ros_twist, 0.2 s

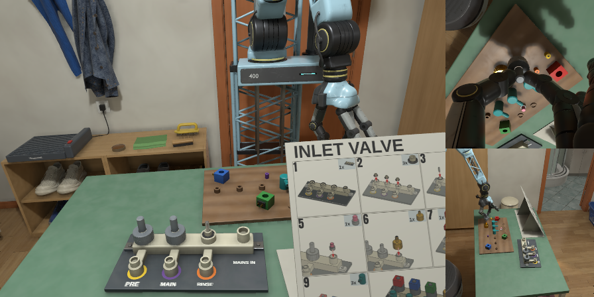R 551 159 108, 5 5 -100, 69 72 7, 9, tips 0 -17 175, 30 107 170, 0 15 178, -30 109 170. Base. Camera 1335 -63 458, -90 -10 -42, -9 99 -6

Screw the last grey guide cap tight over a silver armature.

twist: {linear: {x: 0.114, y: -0.112, z: 0.082}, angular: {x: 0.01, y: -0.02, z: 0.90}}
gripper: {position: 0.000}
thumb: {thumb_x: 0.000, thumb_y: 0.000, thumb_z: 0.000}
index: {index_x: 0.000, index_y: -0.033, index_z: 0.020}
middle: {middle_x: 0.000, middle_y: 0.000, middle_z: 0.000}
ring: {ring_x: 0.000, ring_y: -0.007, ring_z: 0.000}
cmd_vel: {linear: {x: 0.000, y: 0.000}, angular: {z: 0.00}}
